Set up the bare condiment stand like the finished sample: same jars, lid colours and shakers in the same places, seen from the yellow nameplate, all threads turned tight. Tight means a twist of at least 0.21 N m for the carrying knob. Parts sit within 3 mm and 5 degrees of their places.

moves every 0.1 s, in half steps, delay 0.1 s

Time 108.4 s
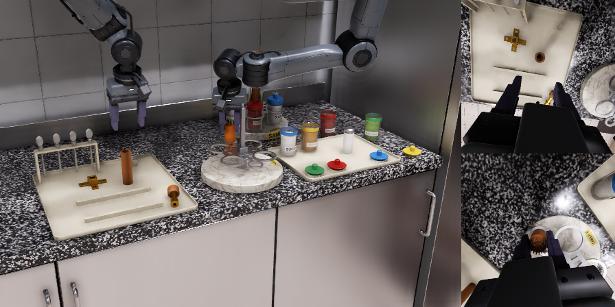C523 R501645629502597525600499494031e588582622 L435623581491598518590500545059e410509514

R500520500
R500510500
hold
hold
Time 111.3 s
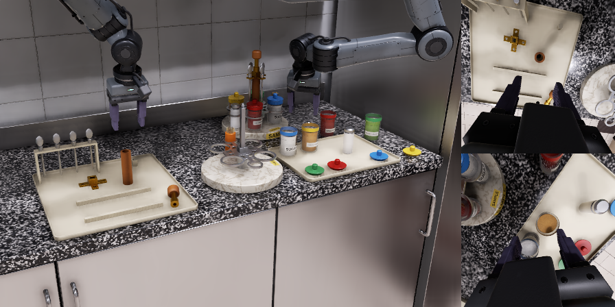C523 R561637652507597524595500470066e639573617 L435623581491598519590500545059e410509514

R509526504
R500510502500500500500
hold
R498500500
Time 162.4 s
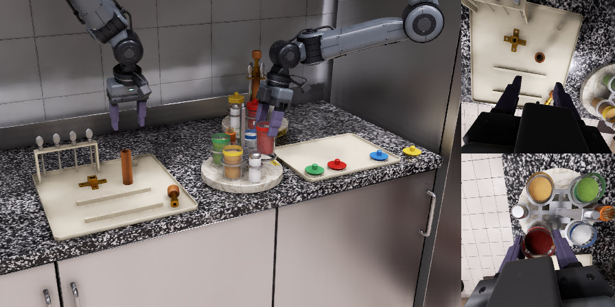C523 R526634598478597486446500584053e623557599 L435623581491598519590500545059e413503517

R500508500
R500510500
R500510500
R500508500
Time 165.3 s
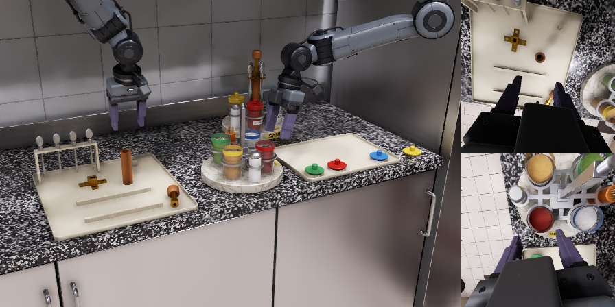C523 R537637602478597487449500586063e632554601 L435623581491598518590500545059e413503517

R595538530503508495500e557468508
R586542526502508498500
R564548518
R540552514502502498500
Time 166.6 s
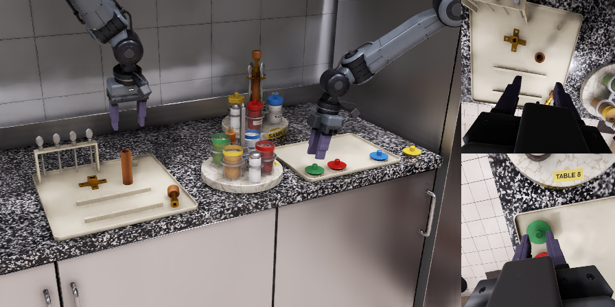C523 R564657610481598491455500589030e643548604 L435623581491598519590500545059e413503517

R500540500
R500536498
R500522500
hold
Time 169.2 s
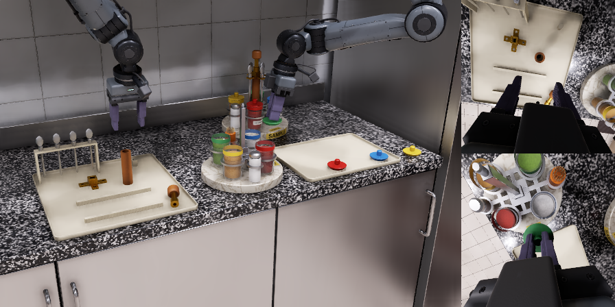C523 R529630620479598495480500598015e622557599 L435623581491598519590500545059e413503517

R390476486500524500500
R398488468500524500500
R413502458500520502500
R439526465500514502500
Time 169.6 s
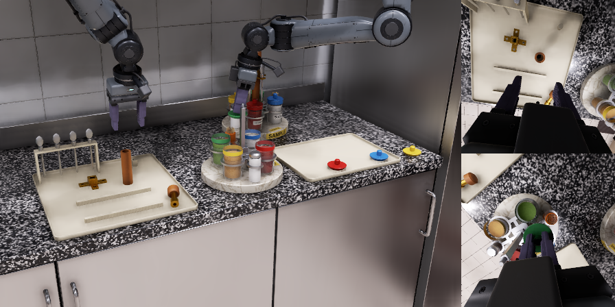C523 R504626618479598499498500600015e603561604 L435623581491598519590500545059e413503517

R465546479500508500500
R486548491500504500500
R495538497
R500522500
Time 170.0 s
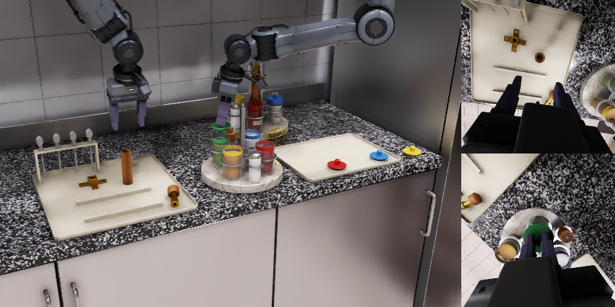C523 R495634613479598501506500600015e594561608 L435623581491598518590500545059e413503517

hold
hold
R502502500
R502508502
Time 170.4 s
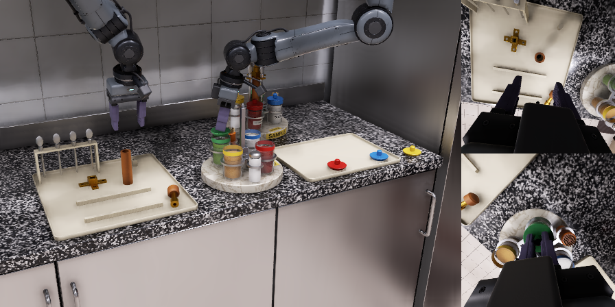C523 R495637613479598501506500600015e594561609 L435623581491598519590500545059e413503517

R502510502
R500510500
R500512500
R500512500
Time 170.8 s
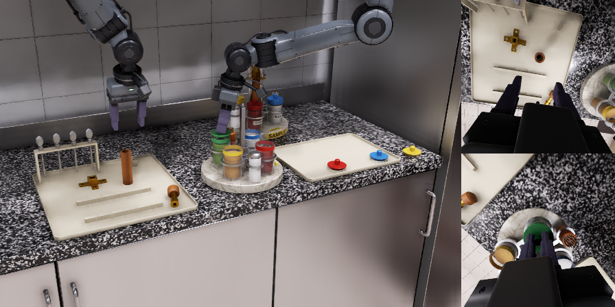C523 R495639613479598501506500600015e593561609 L435623581491598519590500545059e413503517

R500512500
R502514500
R502512500
hold
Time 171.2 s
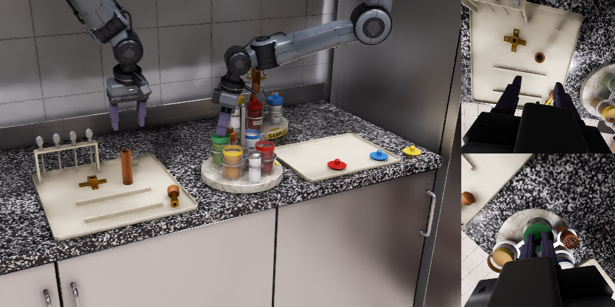C523 R495641613479598502506500600015e593561609 L435623581491598519590500545059e413503517

hold
R502504500
R502498500500500498510
hold
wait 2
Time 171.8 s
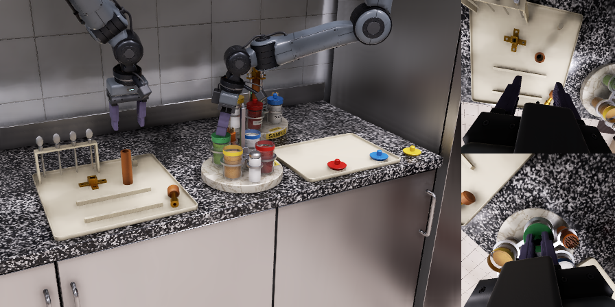C523 R495640613480598501506500600015e593561609 L435623581491598519590500545059e413503517

hold
hold
R500496500
R500480500
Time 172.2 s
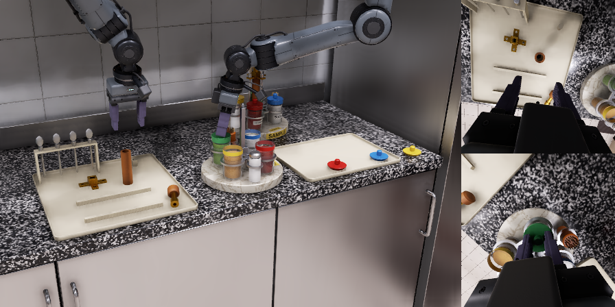C523 R495640613480598501506500600025e593561609 L435623581491598519590500545059e413503517

R503464503
R518454516500506500500
R538456534500512500500
R564480555500518500500
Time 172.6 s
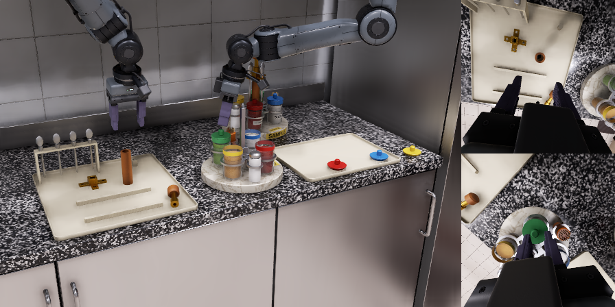C523 R498632615479598502509500600025e596561608 L435623581491598519590500545059e413503517

R582504572500524500505
R589516578500528500500
R591518576500528500500
R594518571500528500500
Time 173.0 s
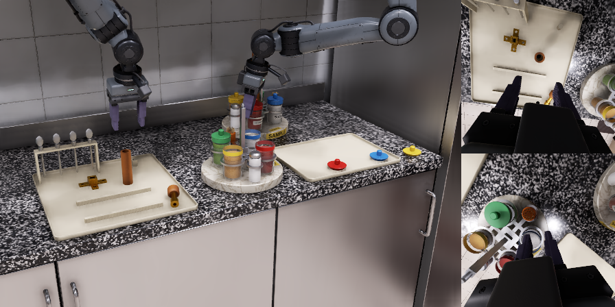C523 R516632631480598505527500596030e610560605 L435623581491598519590500545059e413503517

R598518564500528500500
R604518554500528500500
R608518543502528500500
R613518530502528500500
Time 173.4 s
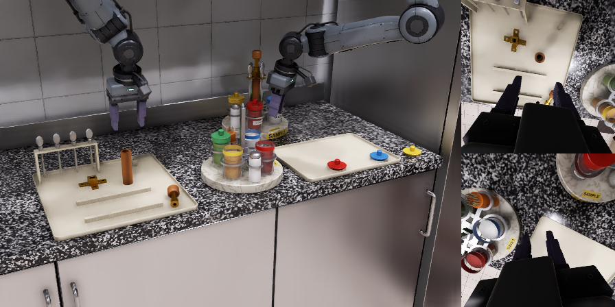C523 R538636644481598509547501588030e622557598 L435623581491598519590500545059e413503517

R615518521500528500500
R616518513500528500500
R616518507500528500500
R617518502500526500500
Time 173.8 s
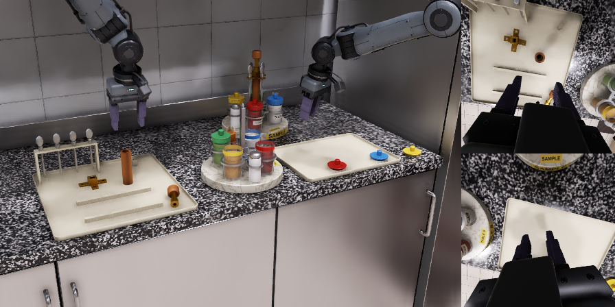C523 R564640648484598513565501576030e635552590 L435623581491598518590500545059e413503517

R617518500500526500500
R617518500500528500500
R617518500500526498500
R617518502500526498500
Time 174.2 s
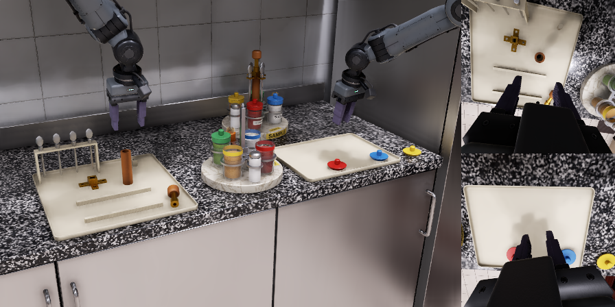C523 R591644649487598516580501560030e645544582 L435623581491598518590500545059e413503517

R617518502502528500500
R617518500500526500500
R619518500500526500500
R617518502500526500500
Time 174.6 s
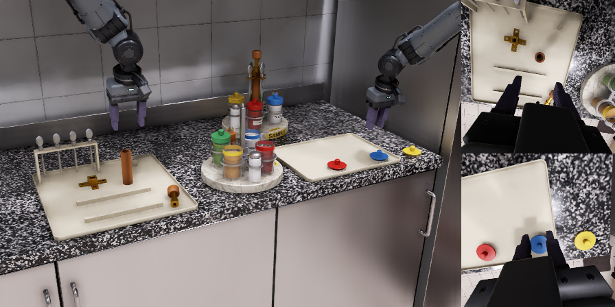C523 R617648649491598518590501543030e650538577 L435623581491598518590500545059e413503517

R616520498500526500500
R605520501500524500500
R588524501500522498500
R556530502500514498500
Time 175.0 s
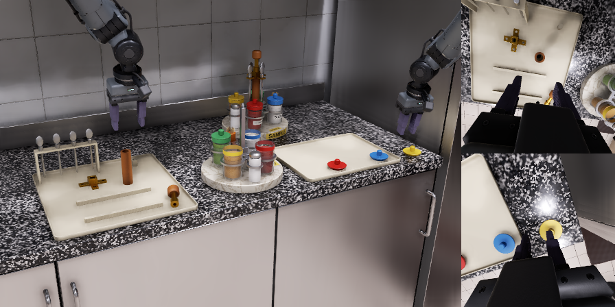C523 R642653649494598520597501524030e653535576 L435623581491598519590500545059e413503517

R523530501
R504518499
R500506500
hold
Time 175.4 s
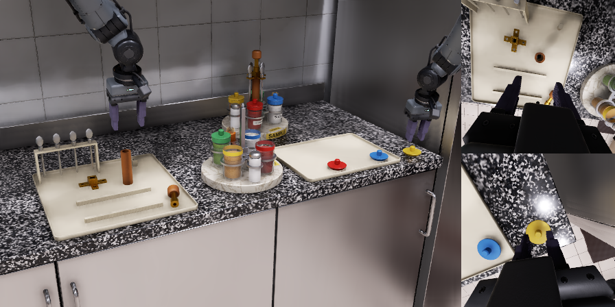C523 R647658649495598520598500521030e652537579 L435623581491598518590500545059e413503517

R500500500
R500502500
R498518498
R496536499
R496542499
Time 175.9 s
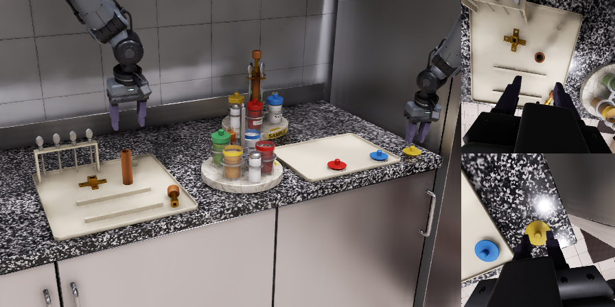C523 R647661649496598520598500521030e652538580 L435623581491598519590500545059e413503517

R498536500
R500520500
hold
hold
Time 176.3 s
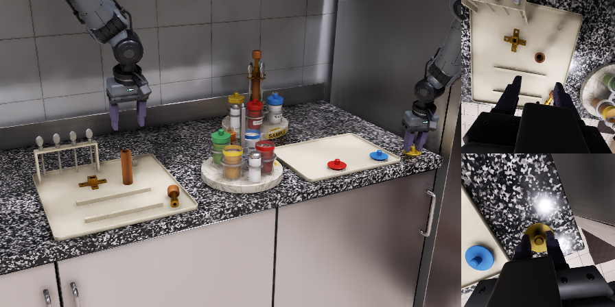C523 R646667649496598520598500521030e648542584 L435623581491598519590500545059e413503517

R500500500500502500479
hold
hold
hold
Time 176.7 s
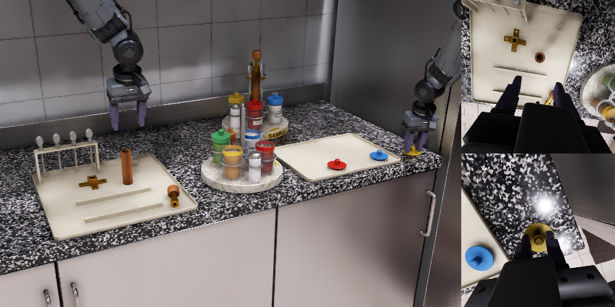C523 R646667649496598520598500520030e648542584 L435623581491598518590500545059e413503517

hold
hold
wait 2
R500482500
R500458500
